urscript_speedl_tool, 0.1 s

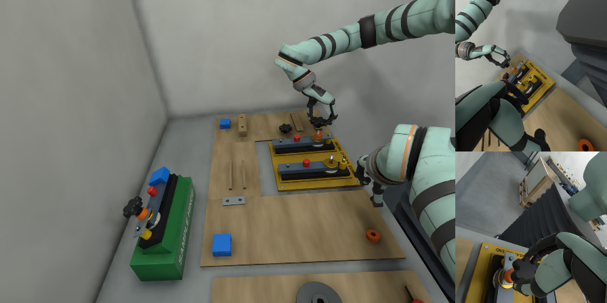R 234 396 636, -1 100 1, 83 1 -56, 32, tips 13 15 104, 20 61 105, 5 60 105. L 244 402 350, 1 100 0, -2 0 -100, 30, tips 13 -10 91, 13 -69 91, 5 -36 62. Base. Camera 501, -7 60 79, 99 11 0

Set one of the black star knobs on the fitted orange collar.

speedl(in_tool([-0.006, 0.006, 0.013, 0.01, -0.04, -0.11]), a=5) # right
rq_move(199) # right
set_thumb([0.000, 0.000, 0.000]) # right
set_index([0.000, 0.000, 0.000]) # right
set_middle([0.000, 0.000, 0.000]) # right
speedl(in_tool([0.000, 0.000, 0.000, 0.00, 0.00, 0.00]), a=5) # left
rq_move(160) # left
set_thumb([0.000, 0.000, 0.000]) # left
set_index([0.000, 0.000, 0.000]) # left
set_middle([0.000, 0.000, 0.000]) # left
set_base([0.000, 0.000, 0.00])
